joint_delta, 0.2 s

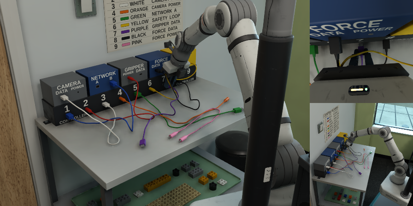R joints -1 34 86 15 38 -32, 743 50 41, 40 17 -90, 39 -92 0, 17. Torso joints 287. Camera -541 491 574, 87 -26 -42, -29 -96 -2

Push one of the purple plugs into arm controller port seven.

R499507489498503503483
